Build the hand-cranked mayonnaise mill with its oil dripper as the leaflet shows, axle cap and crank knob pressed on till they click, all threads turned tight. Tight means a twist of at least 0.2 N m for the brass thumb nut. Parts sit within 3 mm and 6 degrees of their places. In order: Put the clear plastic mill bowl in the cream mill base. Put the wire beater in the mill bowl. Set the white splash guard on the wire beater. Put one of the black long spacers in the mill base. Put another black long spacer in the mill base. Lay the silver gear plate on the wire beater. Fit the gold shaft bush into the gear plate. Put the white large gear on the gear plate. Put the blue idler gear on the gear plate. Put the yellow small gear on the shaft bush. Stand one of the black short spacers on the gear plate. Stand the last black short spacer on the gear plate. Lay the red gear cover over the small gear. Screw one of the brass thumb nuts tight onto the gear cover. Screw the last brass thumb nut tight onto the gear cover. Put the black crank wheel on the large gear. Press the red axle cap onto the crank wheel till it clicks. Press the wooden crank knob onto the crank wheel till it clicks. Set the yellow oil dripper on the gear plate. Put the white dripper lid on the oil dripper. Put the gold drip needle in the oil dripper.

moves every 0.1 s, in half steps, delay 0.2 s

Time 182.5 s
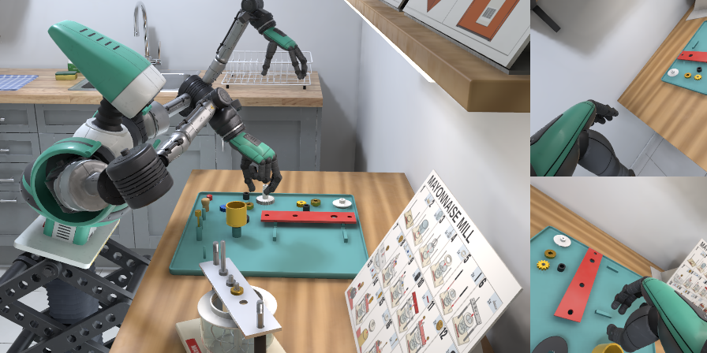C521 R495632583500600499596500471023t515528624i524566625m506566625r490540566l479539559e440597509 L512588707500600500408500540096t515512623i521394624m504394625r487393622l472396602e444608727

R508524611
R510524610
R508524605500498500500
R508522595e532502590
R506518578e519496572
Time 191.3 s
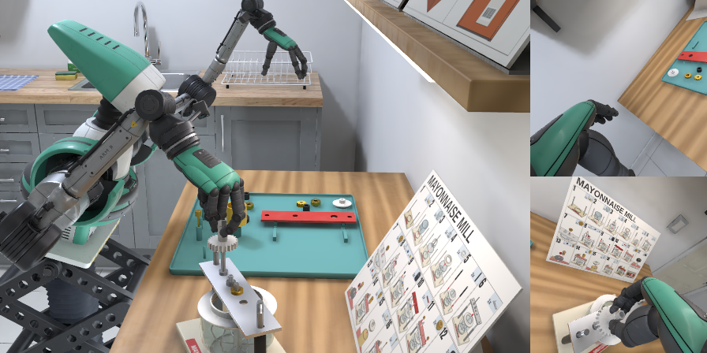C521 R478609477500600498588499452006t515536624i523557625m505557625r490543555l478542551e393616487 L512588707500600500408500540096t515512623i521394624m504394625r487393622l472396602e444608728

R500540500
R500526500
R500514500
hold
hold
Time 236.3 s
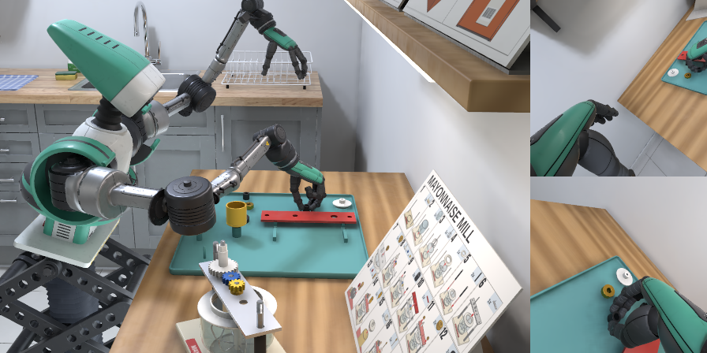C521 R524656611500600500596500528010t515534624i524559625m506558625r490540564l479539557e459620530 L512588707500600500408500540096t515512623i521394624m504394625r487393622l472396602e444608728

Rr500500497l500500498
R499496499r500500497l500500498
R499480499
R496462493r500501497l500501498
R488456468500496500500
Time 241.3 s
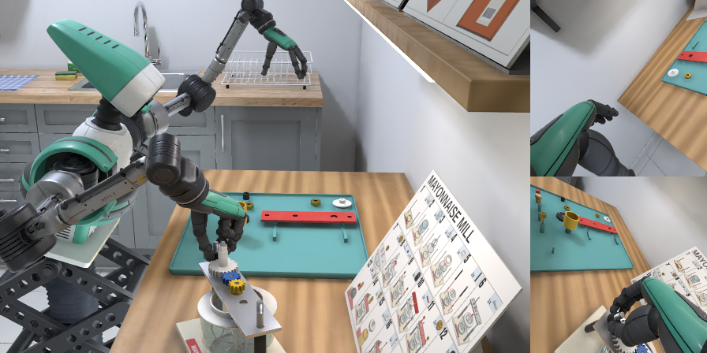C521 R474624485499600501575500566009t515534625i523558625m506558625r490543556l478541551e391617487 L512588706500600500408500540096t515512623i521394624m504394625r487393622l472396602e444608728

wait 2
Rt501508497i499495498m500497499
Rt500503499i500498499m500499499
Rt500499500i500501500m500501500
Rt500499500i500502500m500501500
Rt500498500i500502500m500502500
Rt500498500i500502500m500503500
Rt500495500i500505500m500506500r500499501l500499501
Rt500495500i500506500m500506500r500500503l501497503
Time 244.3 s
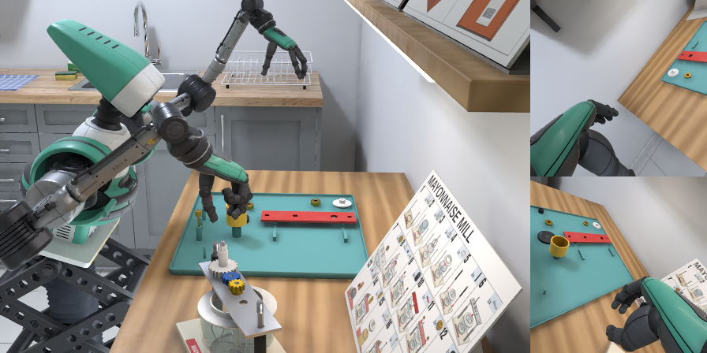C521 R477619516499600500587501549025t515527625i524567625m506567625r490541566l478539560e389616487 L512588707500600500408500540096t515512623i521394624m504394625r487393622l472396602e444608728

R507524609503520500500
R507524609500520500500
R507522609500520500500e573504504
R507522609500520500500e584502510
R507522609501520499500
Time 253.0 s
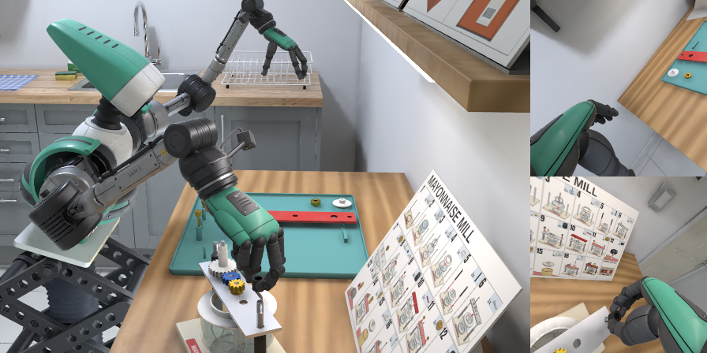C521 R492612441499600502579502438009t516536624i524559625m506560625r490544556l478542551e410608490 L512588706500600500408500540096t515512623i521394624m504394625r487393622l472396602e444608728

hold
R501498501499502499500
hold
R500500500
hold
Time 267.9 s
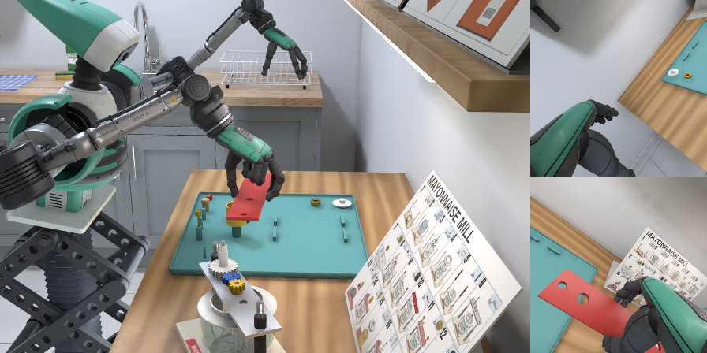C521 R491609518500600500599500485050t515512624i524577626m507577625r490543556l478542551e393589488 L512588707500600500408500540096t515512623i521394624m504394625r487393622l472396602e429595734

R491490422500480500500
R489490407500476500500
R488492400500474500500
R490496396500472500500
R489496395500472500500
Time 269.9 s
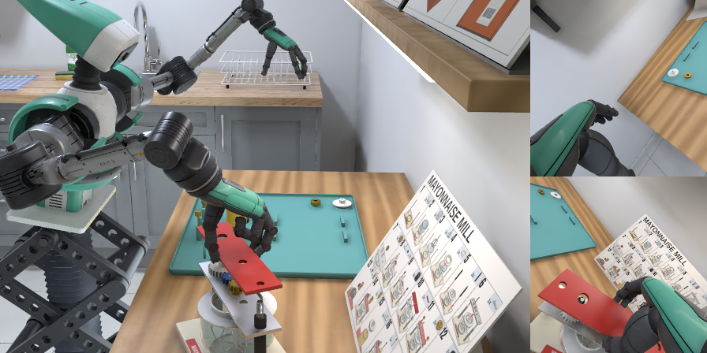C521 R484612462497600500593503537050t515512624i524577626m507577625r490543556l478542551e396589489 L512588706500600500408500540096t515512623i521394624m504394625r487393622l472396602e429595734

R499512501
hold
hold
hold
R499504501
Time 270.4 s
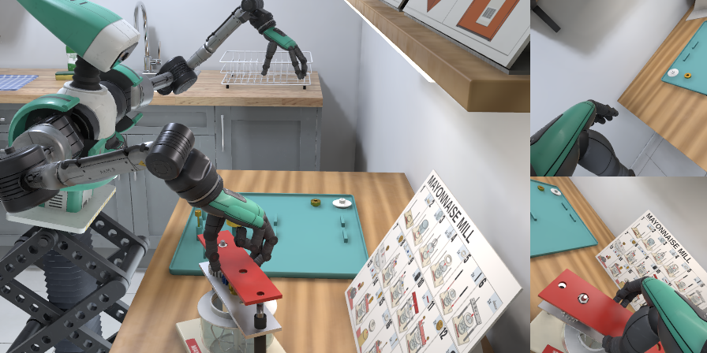C521 R484616462497600500593503537050t515512624i524577626m507577625r490543556l478542551e395591489 L512588706500600500408500540096t515512623i521394624m504394625r487393622l472396602e429595734

R499510501501500499500
R499514501
R500510500
hold
R499500501
hold
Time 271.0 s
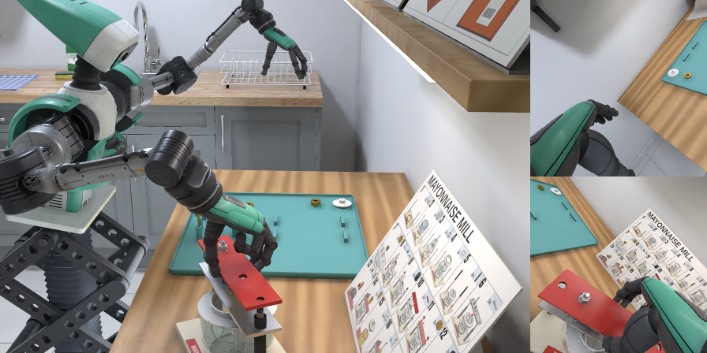C521 R484618462497600501593502537050t515512624i524577626m507577625r490543556l478542551e394591488 L512588706500600500408500540096t515512623i521394624m504394625r487393622l472396602e429595734

hold
R500508500
R499520501
R499524501
R499518501
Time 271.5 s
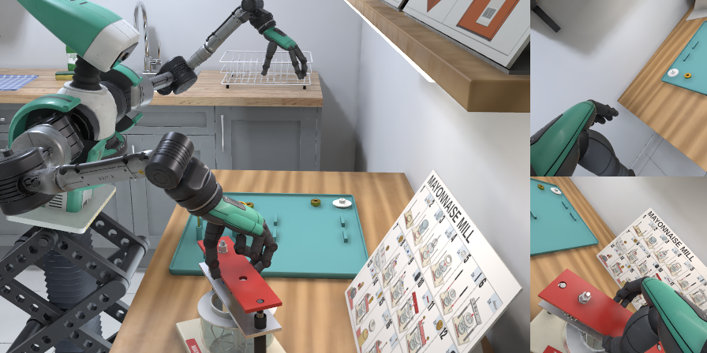C521 R484619462497600501593502537050t515512624i524577626m507577625r490543556l478542551e394592488 L512588706500600500408500540096t515512623i521394624m504394625r487393622l472396602e429595734

R499508501
R499504501
hold
hold
R500504500
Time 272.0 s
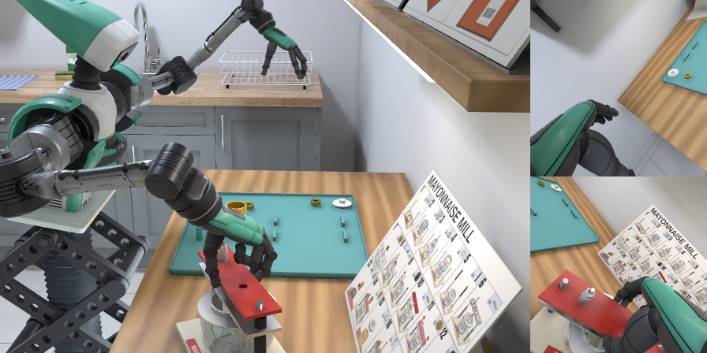C521 R484623462498600501593502537050t515512624i524577626m506577625r490543556l478542551e393593488 L511588707500600500408500540096t515512623i521394624m504394625r487393622l472396602e429595734

R503502500
Rm499486497
R500502503
hold
R497502503
hold
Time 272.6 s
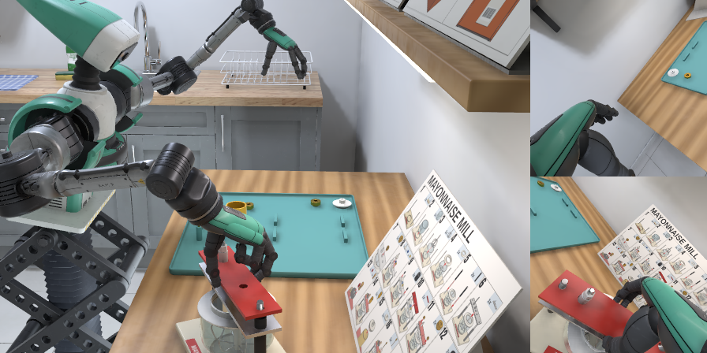C521 R484622462498600501593502537050t515512624i524577626m506577625r490543556l478542551e393593488 L511588707500600500408500540096t515512623i521394624m504394625r487393622l472396602e429595734

R497502500
hold
R499502499
hold
R500502497
R501502499
R503502500
R500502500
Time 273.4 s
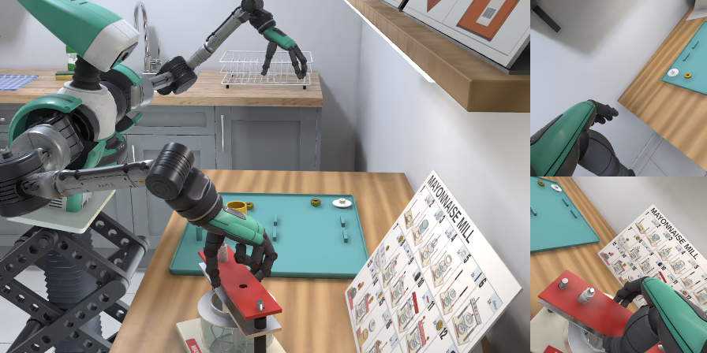C521 R484622462498600501593502537050t515512624i524577626m506577625r490543556l478542551e393593488 L511588707500600500408500540096t515512623i521394624m504394625r487393622l472396602e429595734

R499502501
R499504501
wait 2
R500502500501502501500
R500498500503502503500
hold
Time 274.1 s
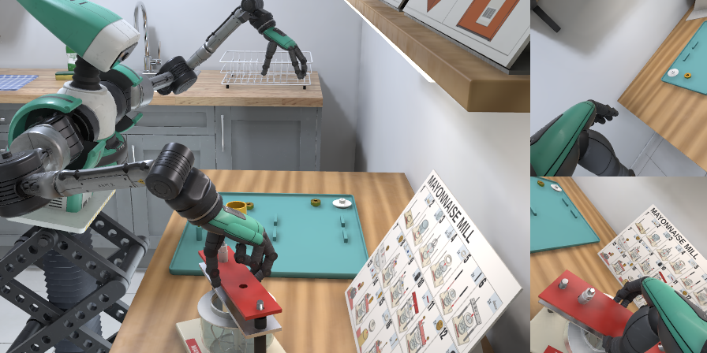C521 R484622462498600501593502537050t515512624i524577626m506577625r490543556l478542551e393593488 L511588707500600500408500540096t515512623i521394624m504394625r487393622l472396602e429595734

R500500500
R499500501
R499502501
hold
hold
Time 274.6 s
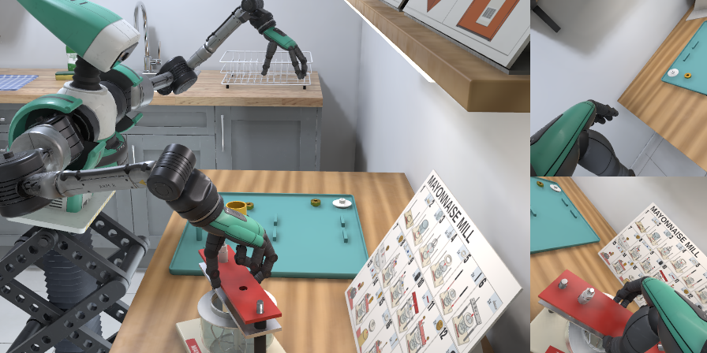C521 R484623462496600502593503536050t514512624i524577626m506577625r490543556l478542551e394593488 L512588707500600500408500540096t515512623i521394624m504394625r487393622l472396602e429595734

hold
R499500501t501516498i499492499m500493498
Rt500501500i500499500m500499500
Rt500499500i500501500m500501500
Rt500499500i500502500m500502500
Rt501499500i500502500m500502500
Rt501498500i500503500m500503500
Rt501493500i500508500m500508500r500498503l500499503
Rt500496500r500497504
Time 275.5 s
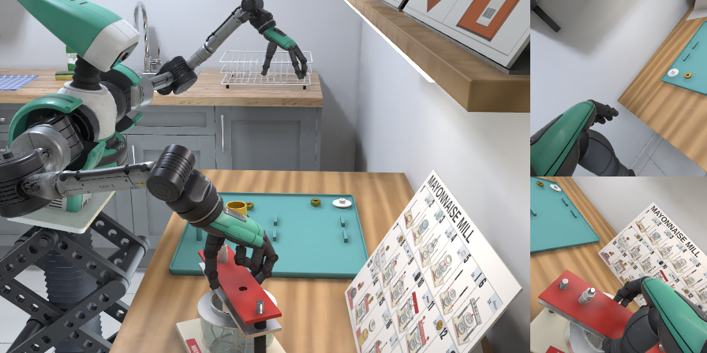C521 R484623462496600502593503536056t514509624i524579626m506580625r490543556l478542551e393593488 L512588707500600500408500540096t515512623i521394624m504394625r487393622l472396602e429595734

Rt500498500r500498506l501498506
Rt500501500
Rl500500503
Rr500500502l500500502
Rr500500502l500500502
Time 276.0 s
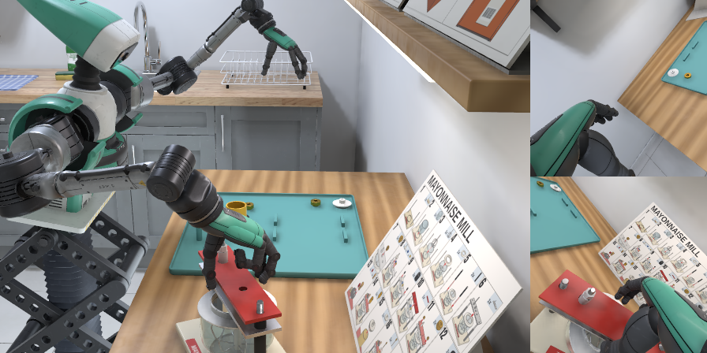C521 R484623462496600502593503536068t515505624i524587626m506587625r490540561l479540556e393593488 L512588707500600500408500540096t515512623i521394624m504394625r487393622l472396602e429595734

Rr500500502
Rr500500502
R500496500
R500488500
R500482500
R500482500
R499488499
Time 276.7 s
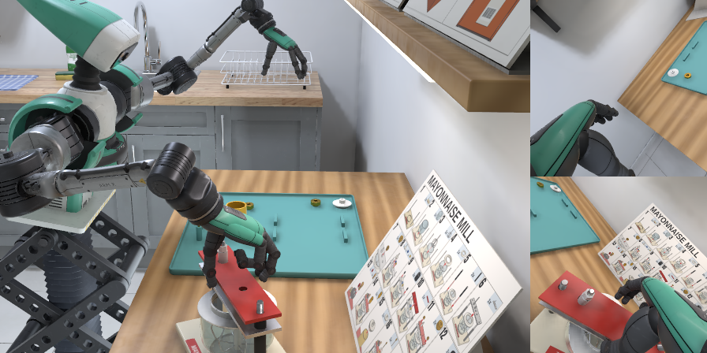C521 R484622462496600502593503536067t515505624i524587626m506588625r490540566l478539559e394593488 L512588707500600500408500540096t515512623i521394624m504394625r487393622l472396602e429595734

hold
hold
hold
R499488517t500506500i500495500m500494500
R500476535t500511500i500490500m500489500
R500462557t500512500i500489500m500488500
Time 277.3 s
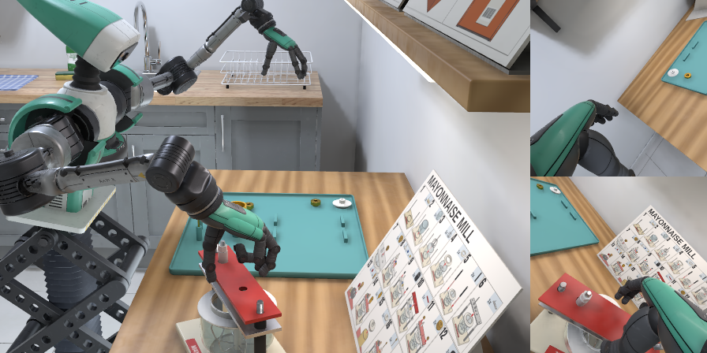C521 R484620462496600502593503536067t515505624i524587626m506588625r490540566l478539559e394592488 L512588707500600500408500540096t515512623i521394624m504394625r487393622l472396602e429595734

R500456572501498499500t500511500i500489500m500489500
R501460588t500504500i500494500m500495500
R500474599500498500500t500502500i500496500m500497500
R501496606500498500500t500503500
R501514609t501506499i499496499m500496499
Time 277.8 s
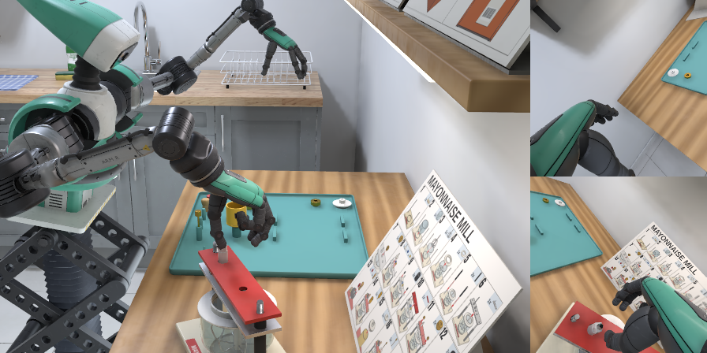C521 R484612477497600502593502536038t515520624i524573626m506573626r490540566l478539559e391593488 L512588707500600500408500540096t515512623i521394624m504394625r487393622l472396602e429595734

R501522609501498499500t501509499i499495499m500495499r500500498l501500498
R501524609501496499500t500501500i500501500m501500500r500500501l500500501
R500524610t499498501m500502501r500500501
R500526610r500500501
R501524609501498499500t500498500i500501500m500501500
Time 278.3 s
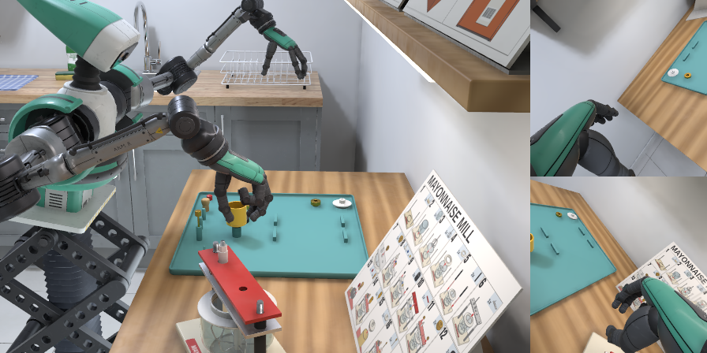C521 R485614504498600501592502538027t516526624i523568625m506568625r490540565l479539558e387595488 L512588707500600500408500540096t515512623i521394624m504394625r487393622l472396602e429595734

R501524609
R500524610500498500500
R500524610500498500500e535486503
R501524609501496499500e539478505 Le497496503
R500524608e545476511
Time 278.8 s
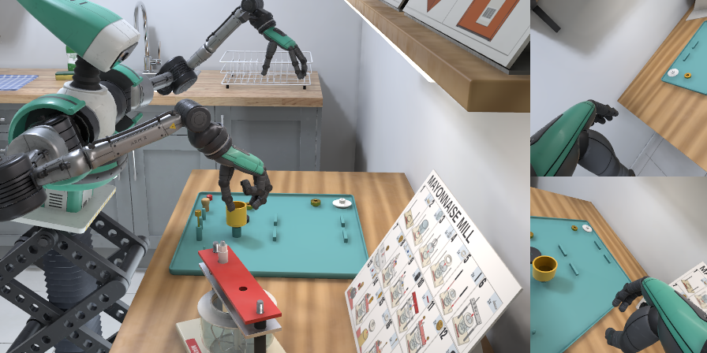C521 R485620532498600501592502539034t515523624i524571625m506571625r490540566l478539560e391594488 L512588707500600500408500540096t515512623i521394624m504394625r487393622l472396602e429595734

R498524609e555476513
R500524610500498500500e564476518
R501524609e570472524
R500524608
R500522608501498499500
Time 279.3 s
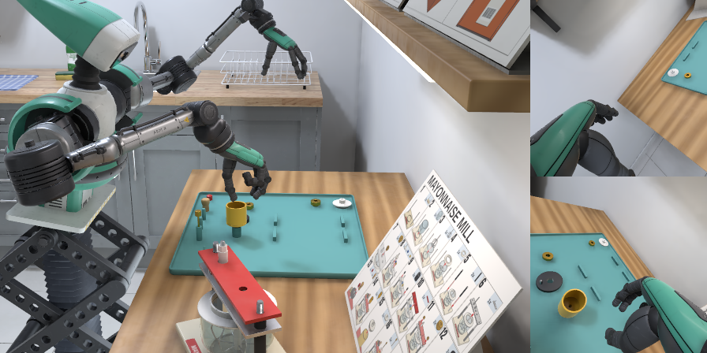C521 R486626557499600501591501541034t515522624i524571625m506571625r490540566l478539560e404588491 L511588707500600500408500540096t515512623i521394624m504394625r487393622l472396602e429594734

R498526609
R500536605501498499500e581478554
R500544602500498500500
R502550598499498499500
R501554594500498497500
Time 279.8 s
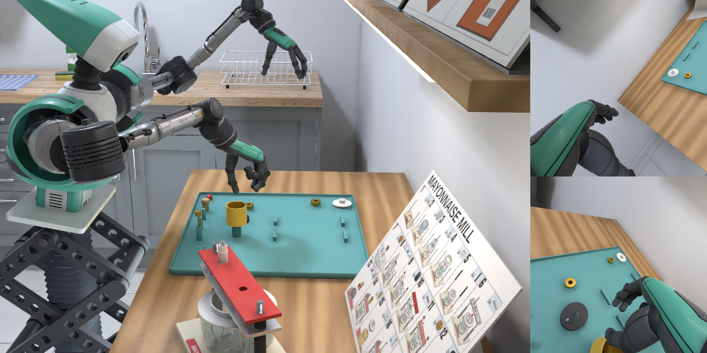C521 R486634588499600501591501542034t515522624i524571625m506571625r490540566l478539560e424582501 L512588707500600500408500540096t515512623i521394624m504394625r487393622l472396602e429594734

R500552586501498499500
R500546575e553508562
R501534558
R501522540
R499510520
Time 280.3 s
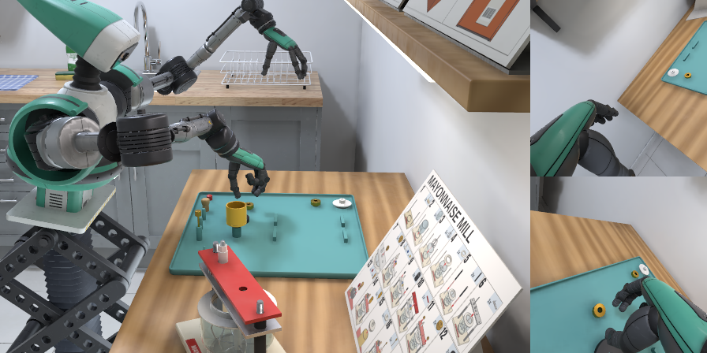C521 R486647611499600500590501544034t515522624i524571625m506571625r490540566l478539560e442582519 L512588707500600500408500540096t515512623i521394624m504394625r487393622l472396602e429594734

R500502506
hold
hold
R503512495
R503526492
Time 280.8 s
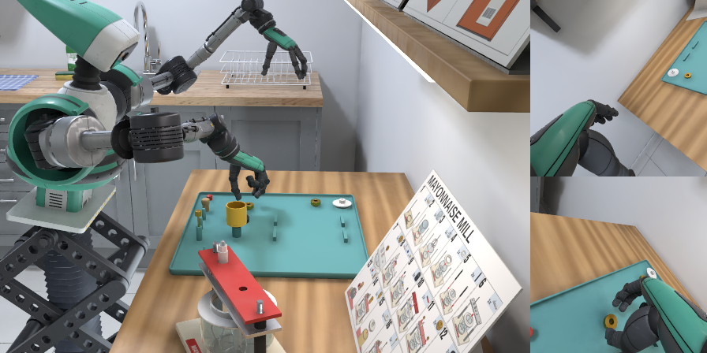C521 R487650617500600500590500544034t515522624i524571625m506571625r490540566l478539560e446583524 L512588707500600500408500540096t515512623i521394624m504394625r487393622l472396602e429594734

R503532492
R500528497
R500516500
hold
hold
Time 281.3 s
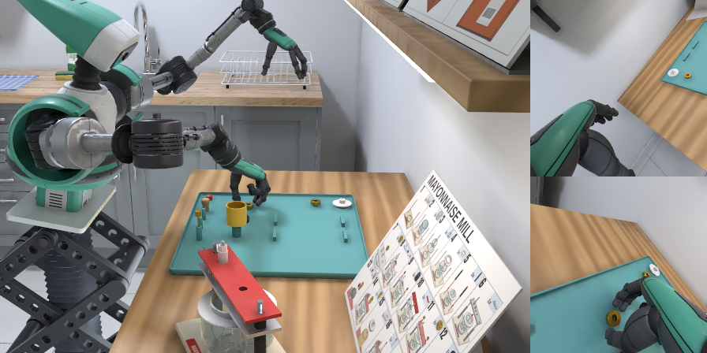C521 R487655615500600500590500544034t515522624i524571625m506571625r490540566l478539560e446586523 L512588707500600500408500540096t515512623i521394624m504394625r487393622l472396602e429594734

hold
Rt500505500i500495500m500495500
hold
Rt500505500i500495500m500495500
Rt500504500i500495500m500495500
Rt500504500i500495500m500495500
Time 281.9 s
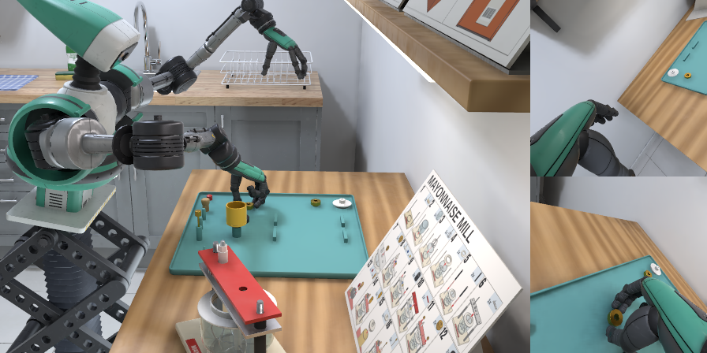C521 R487656616500600500590500544026t515527624i524567625m506567625r490540566l478539560e446587523 L512588707500600500408500540096t515512623i521394624m504394625r487393622l472396602e429594734

Rt500499500i500495500m500499500
Rt500501500i500499500m500498500
Rt500508498i500497499m500496498r500500499l501500499
Rt501515496i499495498m499493497r500500497l501500497
Rt501514496
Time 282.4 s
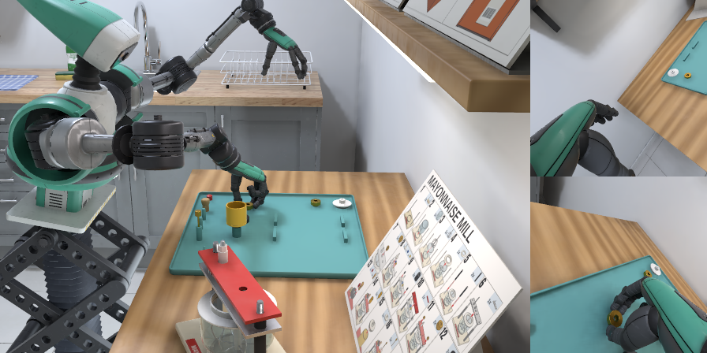C521 R487656616500600500590500544022t515527625i524563626m507564626r490540566l478539560e446587523 L512588707500600500408500540096t515512623i521394624m504394625r487393622l472396602e429594734

Rm500493498r500500497l501500497
Rt501513497i499495499r500500497l501500498
Ri499494498m500493497r500500497l500500498
Rr500500497l500500498
hold
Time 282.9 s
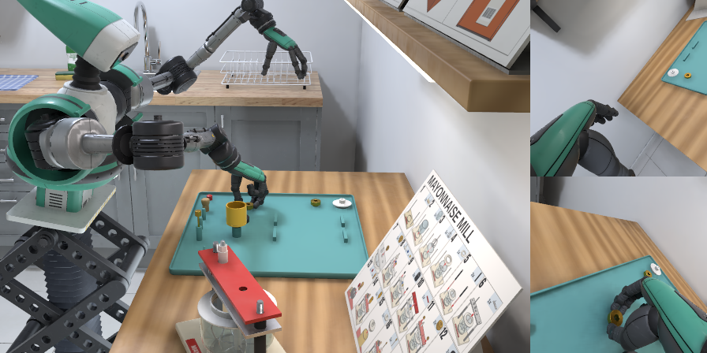C521 R487656616500600500590500544019t516529624i524562625m507564626r490540562l479540556e446587523 L512588707500600500408500540096t515512623i521394624m504394625r487393622l472396602e429594734

R500490500r500501497l500501498
R500472497499498499500
R494454481t500514496l500501498
R484446455500496500500r499501498l500501498e460472450
R474444429500494500500e440474430
